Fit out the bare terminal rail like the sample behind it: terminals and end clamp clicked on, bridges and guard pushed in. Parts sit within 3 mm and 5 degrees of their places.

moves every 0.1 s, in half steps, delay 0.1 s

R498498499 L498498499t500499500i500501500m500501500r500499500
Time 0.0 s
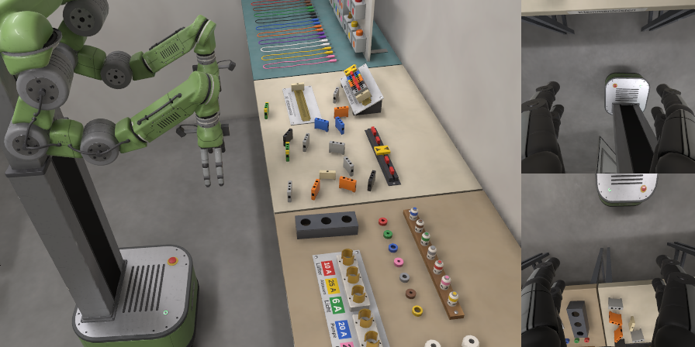C541 R456720517500600500497500600126t518426647i518574647m482574647r482426647e385685504 L447720603500600500503500400127t518574647i518426647m482426647r482574647e375685600

R507500483500504500500 L489504495500480500500t500494500i500506500m500506500r500494500
R524502457500508500500 L477510487500450500500t500489500i500512500m500512500r500488500
R539502428500514500500 L474514482500430500500t500489500i500511500m500511500r500489500
R550504405500522500500 L476514482500424500500t500491500i500511500m500511500r500489500
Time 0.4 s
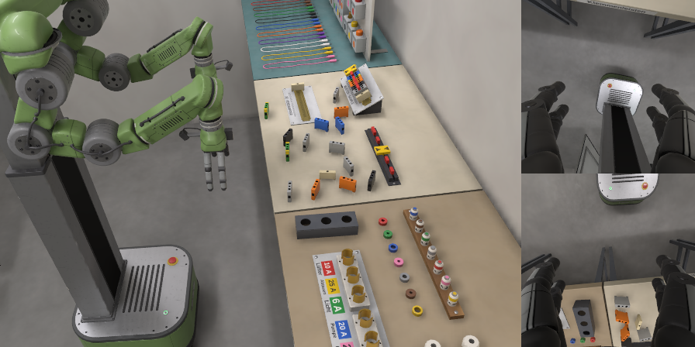C541 R461721508499600500503500600126t518426647i518574647m482574647r482426647e389685502 L444722601500600500535500406110t518563647i518437647m482437647r482563647e372688599

R551504388501528498500e546494472 L480510483500424500500t500494500i500511500m500511500r500489500
R545504380499532497500e542488467 L484510485500424500500t500495500i500510500m500510500r500490500
R529504373499536497500e533488462 L488510486500422500500t500495500i500504500m500504500r500496500
R509504369498540499500e521488458 L489508488500422500500t500493500i500503500m500503500r500497500
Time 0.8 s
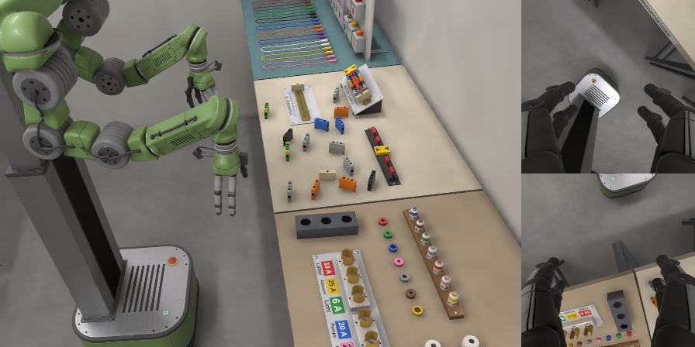C541 R470722482499600501526499597126t518426647i518574647m482574647r482426647e398683495 L440725597500600500581500441091t518555647i518448647m482448647r482552647e368691599

R486504370498542499500e506492460 L488508490500424500500t500497501i500511500m500511500r500489500
R466504372498542499500 L490508493500424500500t500478499i500539494m500539494r500461494
R450504376498544499500 L489510495500422500500t500499500i500499500m500499500r500501500
R440502381496546499500 L491508495498422499500t500504499
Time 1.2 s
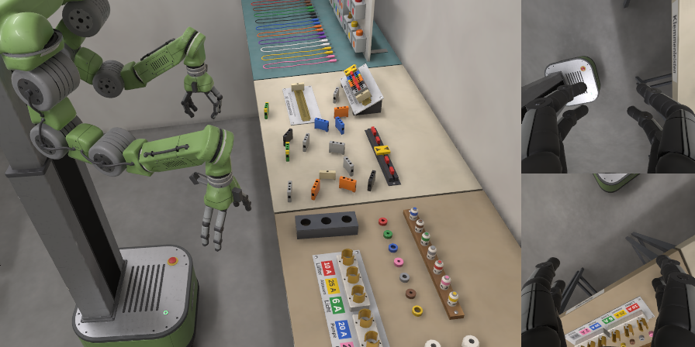C541 R463724451500600501559499581126t518426647i518574647m482574647r482426647e398682486 L438727595500600500600500503065t518544647i518464647m482464647r482536647e367693599

R432504387496544499500 L492508498498424499500
R425506391498544499500 L492508500500424500500
R414506400500544500500 L489510501500422500500
R404504412497540501500 L489510503500424500500
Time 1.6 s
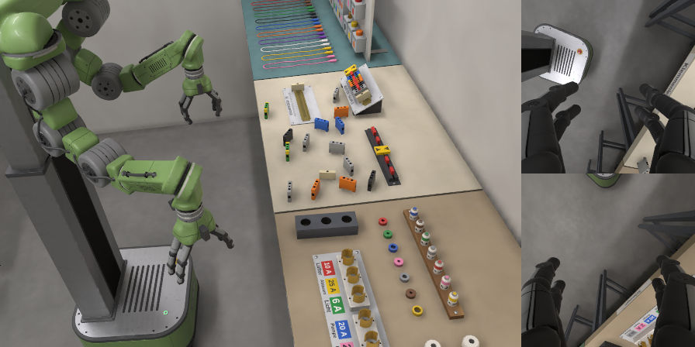C541 R446725428501600501582499557126t518426647i518574647m482574647r482426647e392685478 L437729595500600500582500557084t518550647i518451647m482451647r482549647e365695599

R391504425497538501500 L486510506500424500500
R383504437497536501500 L481510507500422500500
R381504451499532502500 L477512506500424500500
R382504462499528502500 L474516504499428502500
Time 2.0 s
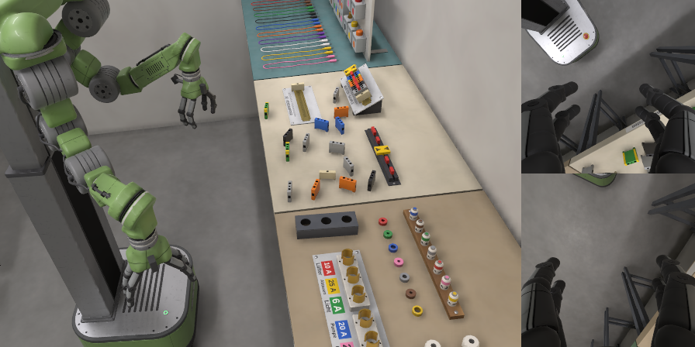C541 R424726416501600501593499537126t518426647i518574647m482574647r482426647e383686477 L433731596500600500544499590084t518550647i518451647m482451647r482549647e362697599

R398504473499522502500e464496510 L480512504498450499500
R420504482499514502500 L491504501500478500500
R451500489499508502500
R480500496 L499500502
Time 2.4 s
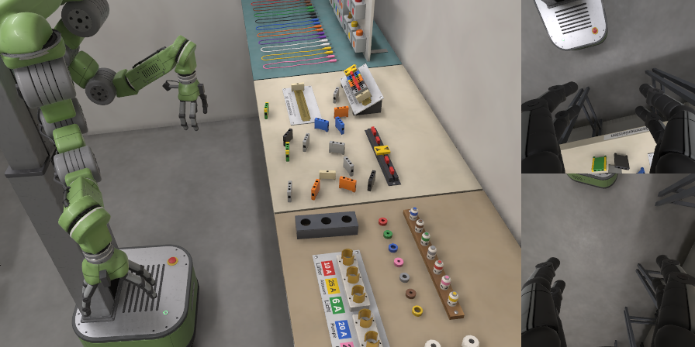C541 R406727411501600500597499525126t518426647i518574647m482574647r482426647e377686478 L431733596500600500521500598084t518550647i518451647m482451647r482549647e359698599

hold
hold
hold
hold
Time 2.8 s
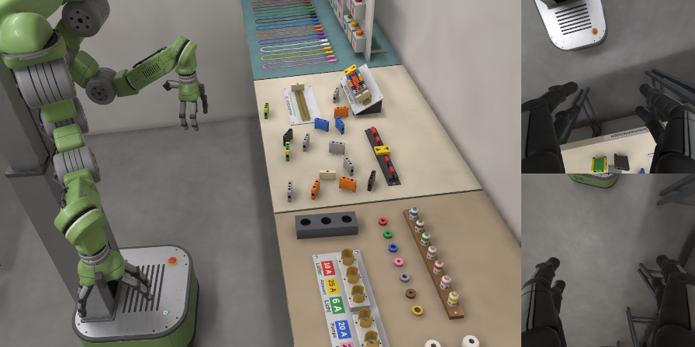C541 R406727411500600500597500525126t518426647i518574647m482574647r482426647e377686478 L431733596500600500522500598084t518550647i518451647m482451647r482549647e359698599

R497498503
R497496503
L497500503
hold
hold
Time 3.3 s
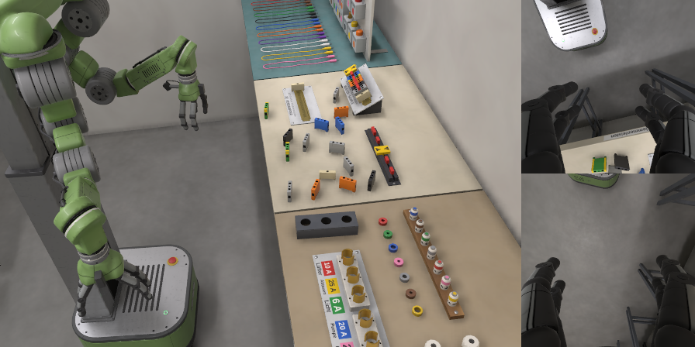C541 R406727411500600500597500525126t518426647i518574647m482574647r482426647e377686479 L431733596500600500522500598084t518550647i518451647m482451647r482549647e359698599

hold
B503501500
B510504501
B520509503
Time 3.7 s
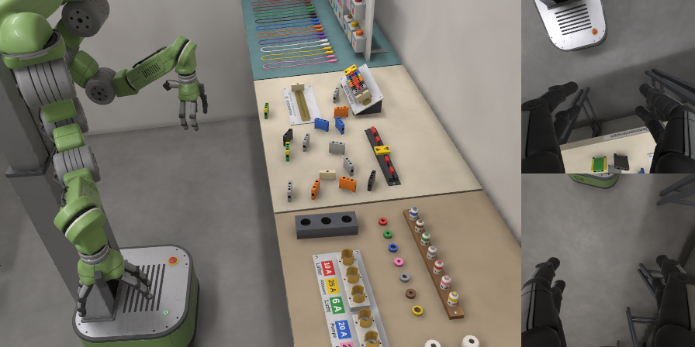C541 R407727411500600501597499525126t518426647i518574647m482574647r482426647e379686479 L431733597500600501522499598084t518550647i518451647m482451647r482549647e361698600

B530513504
B539516504
L509504505 B546519505
B552522506
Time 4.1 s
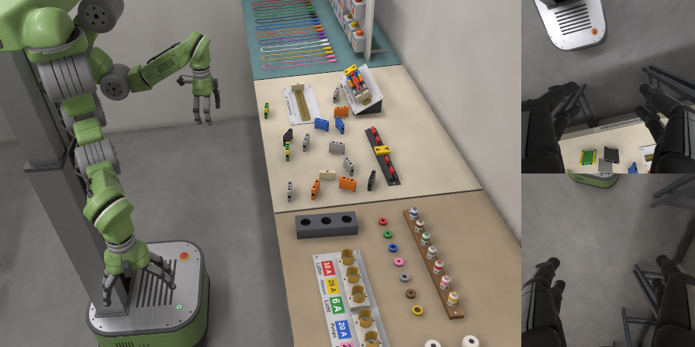C541 R425727420500600500596500526126t518426647i518574647m482574647r482426647e395686487 L447733606500600500520500598084t518550647i518451647m482451647r482549647e376698608

B556524507
B558525507
B558525507
B557524507
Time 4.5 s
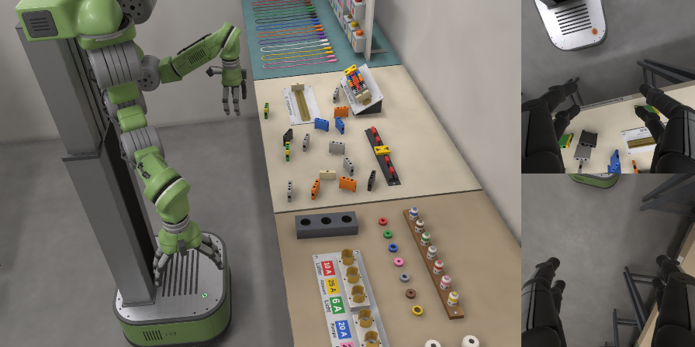C541 R453727433500600500596500528126t518426647i518574647m482574647r482426647e421686500 L471733619500600500518500598084t518550647i518451647m482451647r482549647e399698620

B554523506
B549521506
B543518505
B536515504
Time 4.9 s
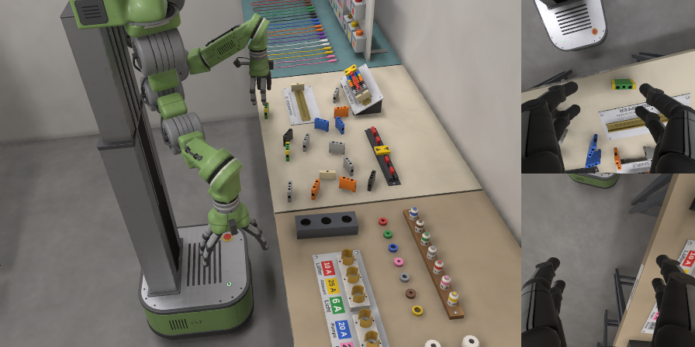C541 R479727447500600500595500530126t518426647i518574647m482574647r482426647e444686511 L494733633499600500516500599084t518550647i518451647m482451647r482549647e419698631

B527511503
B517507502
B507503501
hold
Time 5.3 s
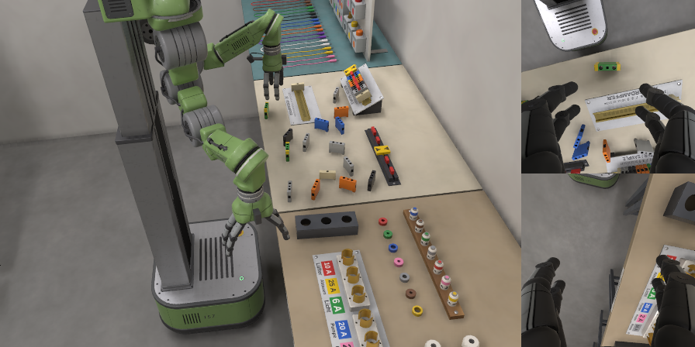C541 R486727450500600500595500531126t518426647i518574647m482574647r482426647e452686516 L499733637499600500516500599084t518550647i518451647m482451647r482549647e427698635

hold
hold
hold
hold
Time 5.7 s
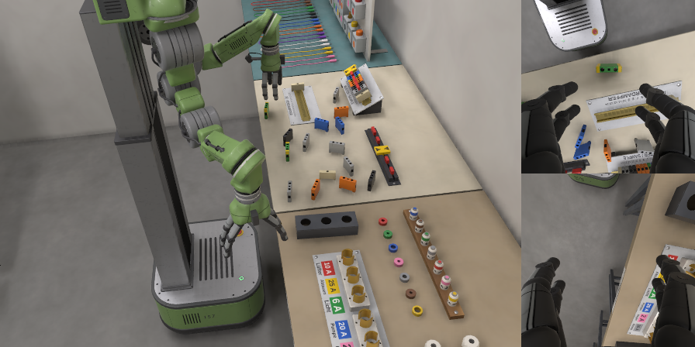C541 R484727450500600500595500531126t518426647i518574647m482574647r482426647e452686516 L498733636500600501516499599084t518550647i518451647m482451647r482549647e427698635

hold
hold
hold
hold
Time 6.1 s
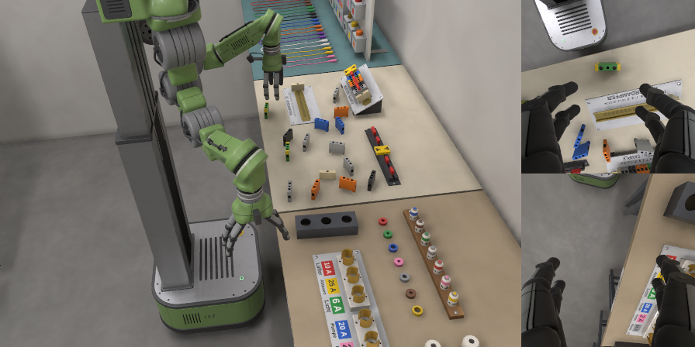C541 R485727450500600500595500531126t518426647i518574647m482574647r482426647e452686516 L499733637500600500516500599084t518550647i518451647m482451647r482549647e427698635

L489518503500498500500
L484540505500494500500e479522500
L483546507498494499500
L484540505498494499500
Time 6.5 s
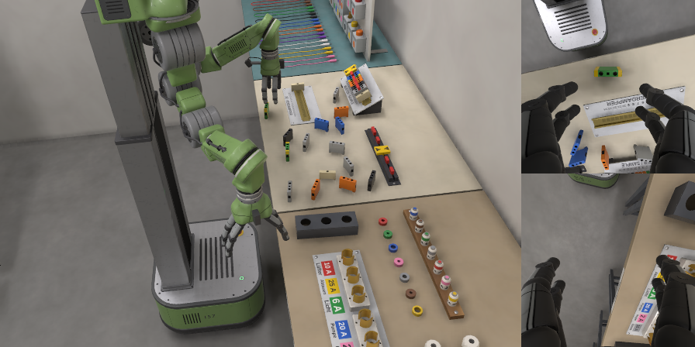C541 R485727450500600500595500531126t518426647i518574647m482574647r482426647e452686516 L496740637500600500513500599084t518550647i518451647m482451647r482549647e424702635

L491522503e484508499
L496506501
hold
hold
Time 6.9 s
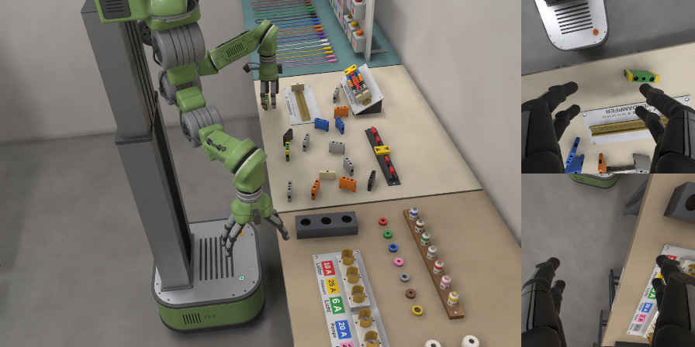C541 R485727450500600500595500531126t518426647i518574647m482574647r482426647e452686516 L495743637500600500511500599084t518550647i518451647m482451647r482549647e422703635

hold
hold
L499482502
L499468502
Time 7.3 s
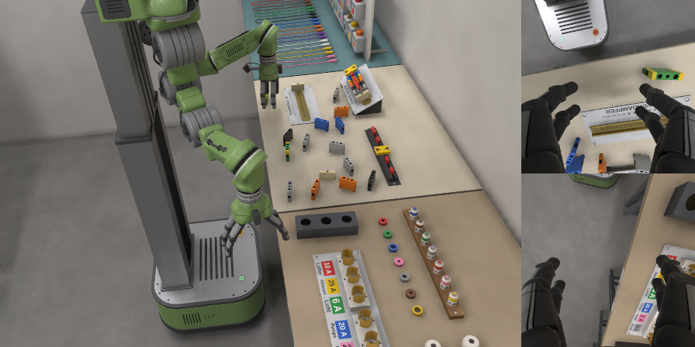C541 R485727450500600500595500531126t518426647i518574647m482574647r482426647e452686516 L495740637500600500511500599084t518550647i518451647m482451647r482549647e422702635

Re500502500 L497476501e498476499
hold
hold
hold
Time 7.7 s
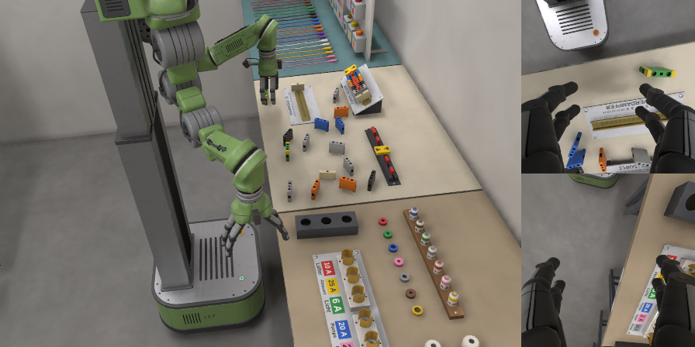C541 R485727450500600500595500531126t518426647i518574647m482574647r482426647e452686516 L495738637500600500511500599084t518550647i518451647m482451647r482549647e422699635

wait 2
B499504500
B495515499
B490528498
B488532497
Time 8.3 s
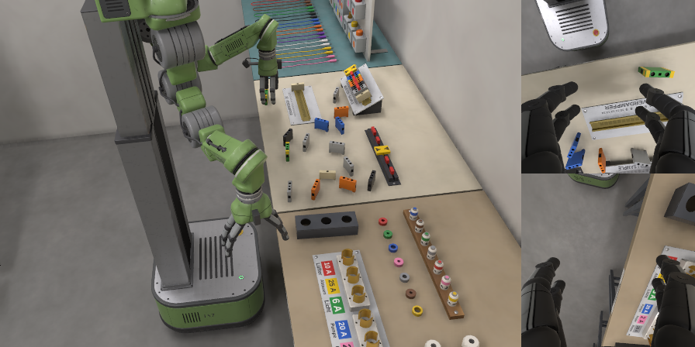C541 R483728452500600501595500531126t518426647i518574647m482574647r482426647e449686522 L494738640499600500512500599084t518550647i518451647m482451647r482549647e419699641

B491526498
hold
hold
hold
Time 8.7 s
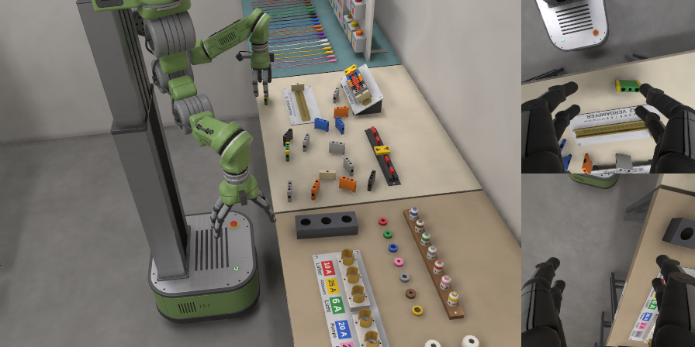C541 R477725465501600499595500530126t518426647i518574647m482574647r482426647e446686528 L488738652500600498512502599084t518550647i518451647m482451647r482549647e416699648

hold
hold
hold
hold
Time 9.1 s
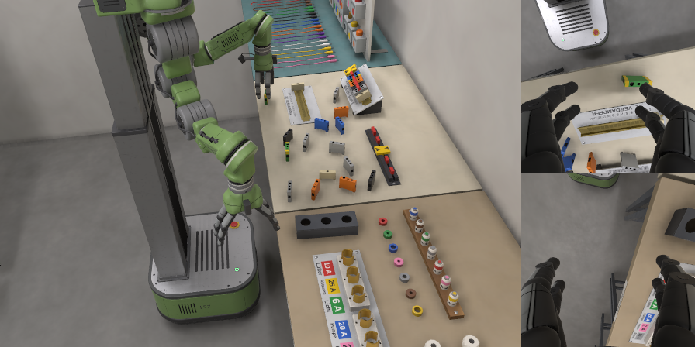C541 R479727461500600501595500530126t518426647i518574647m482574647r482426647e446686528 L490738648500600500512500599084t518550647i518451647m482451647r482549647e417699647

hold
hold
hold
L512508502
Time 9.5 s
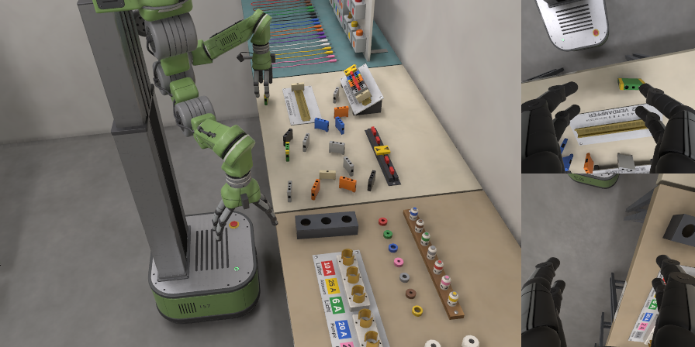C541 R478726462500600500595500530126t518426647i518574647m482574647r482426647e446686528 L490738650500600500512500599084t518550647i518451647m482451647r482549647e417699647

L522518509500502500500
L525522514500504500500
L521518513
L512510508
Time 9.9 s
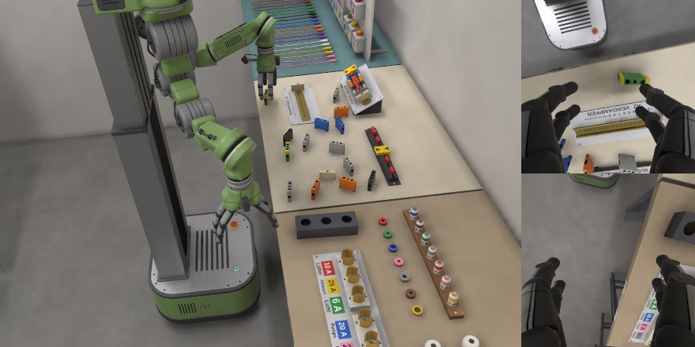C541 R478727462500600500595500530126t518426647i518574647m482574647r482426647e446686528 L495742651499600500514500599084t518550647i518451647m482451647r482549647e422702647

hold
hold
hold
L497482501
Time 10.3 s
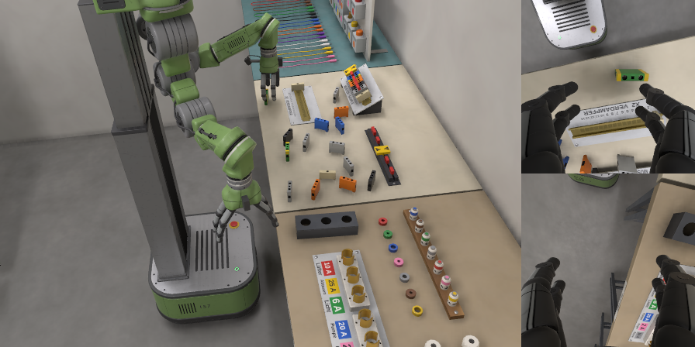C541 R478727461500600500595500530126t518426647i518574647m482574647r482426647e446686528 L496743651500600500514500599084t518550647i518451647m482451647r482549647e422702647

L499468502
L499476502
Re500502500 L497492501e498484499
hold
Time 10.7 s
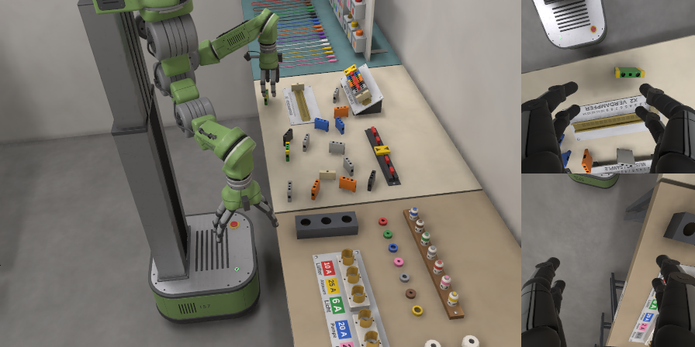C541 R478727462500600500595500530126t518426647i518574647m482574647r482426647e446686528 L496738651500600500514500599084t518550647i518451647m482451647r482549647e422699647

hold
B500501500
B501508499
B502519498
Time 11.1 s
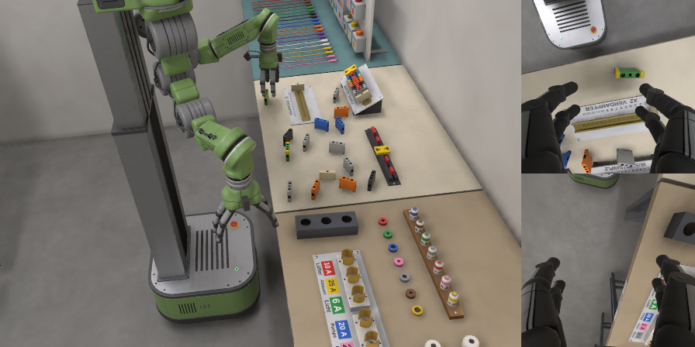C541 R478727462500600500595500530126t518426647i518574647m482574647r482426647e446686529 L495738651500600500514500599084t518550647i518451647m482451647r482549647e422698648

B503523498
B502516499
hold
hold
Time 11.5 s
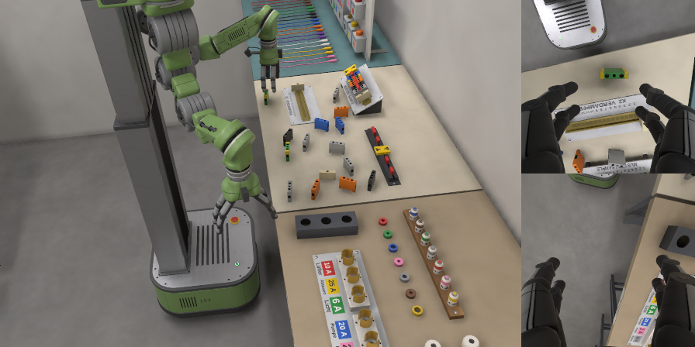C541 R478726471500600499595500530126t518426647i518574647m482574647r482426647e446686536 L496739661500600499514501599084t518550647i518451647m482451647r482549647e423698655

L499494483
hold
hold
hold
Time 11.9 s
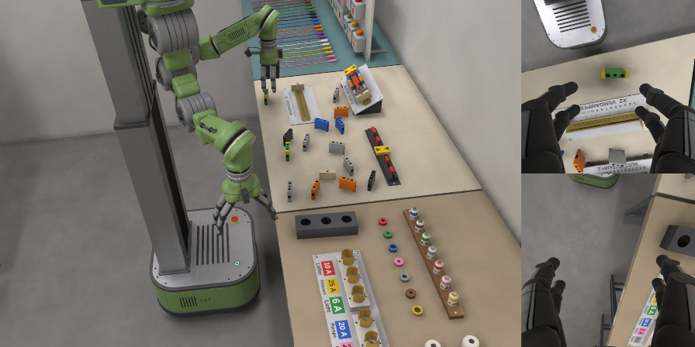C541 R478727468500600501596500530126t518426647i518574647m482574647r482426647e446686535 L496738657500600501514500599084t518550647i518451647m482451647r482549647e423698655

hold
hold
hold
L498502499
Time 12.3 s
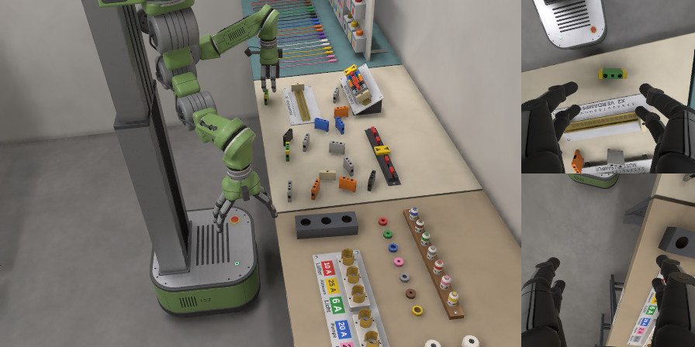C541 R478726470500600500595500530126t518426647i518574647m482574647r482426647e446686535 L496738659500600500514500599084t518550647i518451647m482451647r482549647e423698655

L496516507500496500500
L493528517501492498500
L493520517501494498500
hold
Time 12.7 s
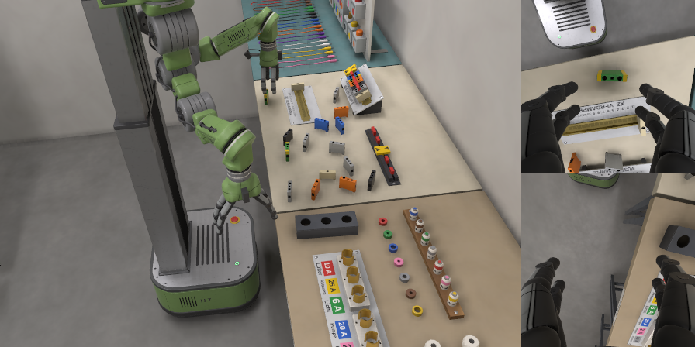C541 R478727469500600500595500530126t518426647i518574647m482574647r482426647e446686535 L495742661500600500511500599084t518550647i518451647m482451647r482549647e421701654

L499500502
hold
L498504499t500496500i500502500m500502500r500498500
L497522501t500490500i500508500m500508500r500492500
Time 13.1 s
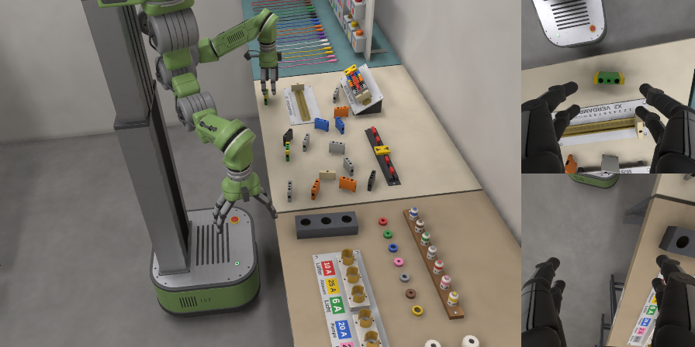C541 R478727469500600500595500530126t518426647i518574647m482574647r482426647e446686535 L495743661500600500510500599083t518549647i518451647m482451647r482549647e421701654

L498538506t500487500i500511500m500511500r500489500
L496542505t500491500i500511500m500511500r500489500
L497534501t500493500i500512500m500512500r500488500
L497520501t500490500i500512500m500512500r500488500
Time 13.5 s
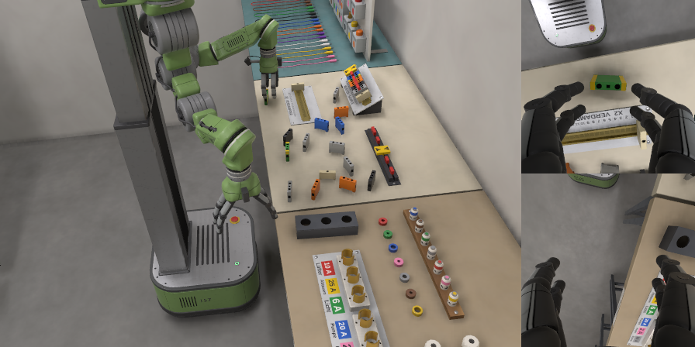C541 R478727469500600500595500530126t518426647i518574647m482574647r482426647e446686535 L495751661500600500510500599057t518536647i518464647m482464647r482536647e420705654

L499508502t500488500i500512500m500512500r500488500
Lt500495500i500505500m500513500r500487500
Lt500490497i500515496m500512496r500488496
Lt500470488i500542481m500536482r500464482
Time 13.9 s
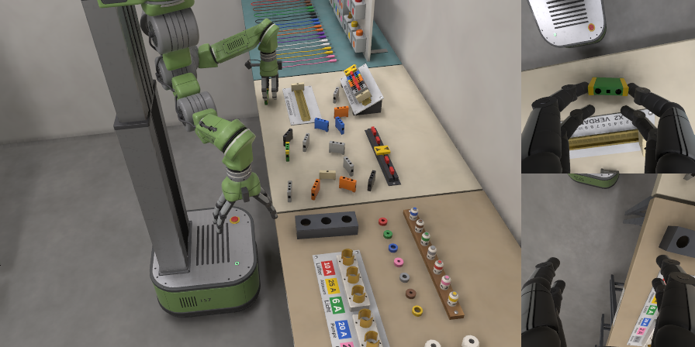C541 R478727469500600500595500530126t518426647i518574647m482574647r482426647e446686535 L495752662500600500510500599048t518532647i518468648m482477647r482523647e420705654

Lt500454475i500560459m500549462r500451462
L498496499t500450470i500563451m500543463r500457463
L498470499t500449469i500565449m500538469r500462469
L501440503500506500500m500537470r500463470
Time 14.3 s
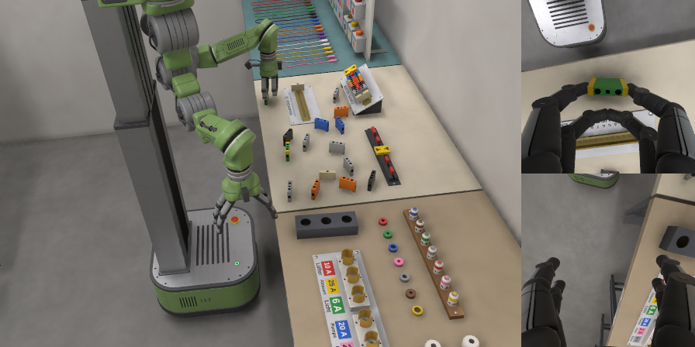C541 R478727469500600500595500530126t518426647i518574647m482574647r482426647e446686535 L495751661500600500510500599045t518529646i518469646m482496637r482504637e420704654

L514424502500536500500
L530428503499566502500m500537468r500463468
L546454506499586502500
L557484511500596500500
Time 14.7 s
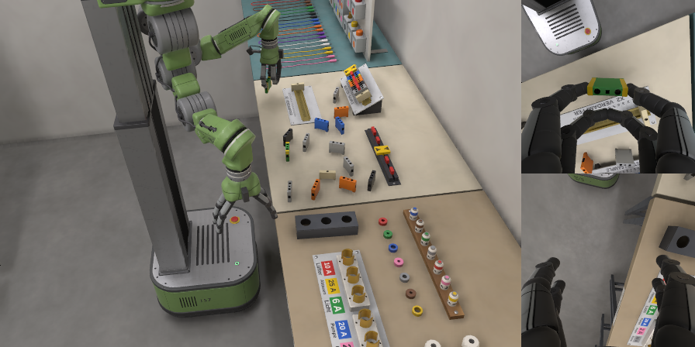C541 R478727469500600500595500530126t518426647i518574647m482574647r482426647e446686535 L500736662500600500543500590045t518529646i518469646m482496638r482504638e428695655

L560498514500602500500
L560500516501600498500
L566502523501592498500
L570508526501578498500
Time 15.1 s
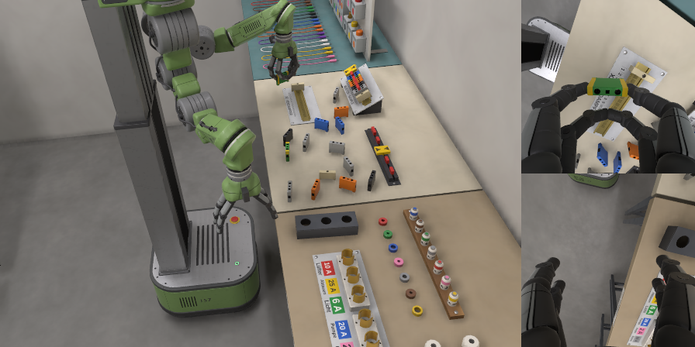C541 R478727469500600500595500530126t518426647i518574647m482574647r482426647e446686535 L513736665499600500593501537045t518529646i518469646m482496638r482504638e441691657

L554524521501546498500
L529536513501516498500
L510526507
hold
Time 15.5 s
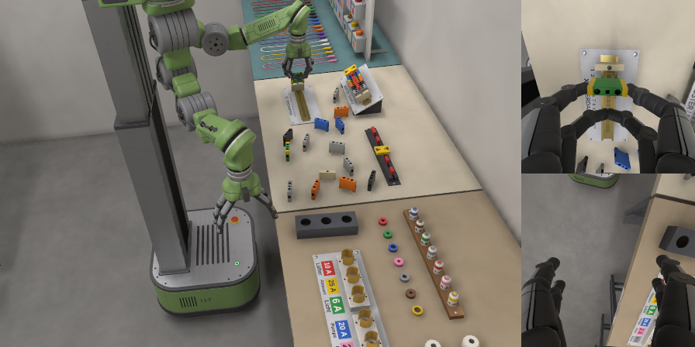C541 R478727469500600500595500530126t518426647i518574647m482574647r482426647e446686535 L523741668499600500600501509045t518529646i518469646m482496638r482504638e448692658

hold
hold
L497506501501498498500
L497514501
